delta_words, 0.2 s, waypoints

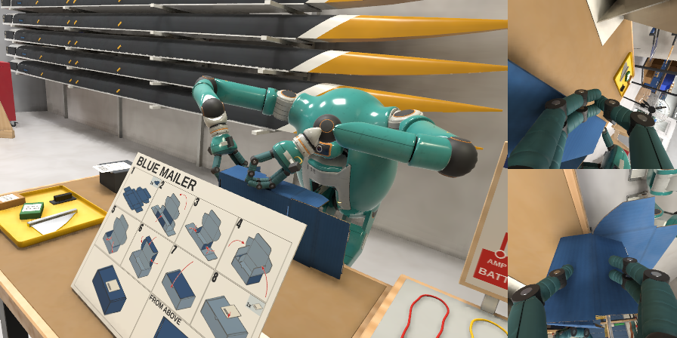R -29 353 1001, 37 88 -31, 71 -5 70, 51, tips 0 -37 146, 12 32 146, -12 32 146. L 26 292 834, -74 67 -2, -67 -73 -12, 0, tips 0 12 143, 12 4 142, -12 5 141. Base. Camera 465, 3 29 96, 99 -10 0

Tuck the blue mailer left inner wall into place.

R right 5 down 5 near 6 tipnear 2 cw 12 tipright 2 close 2t500502500i500500500m500501501 L left 1 down 21 away 1 tipaway 1 open 3t500500500i500489504m500486505
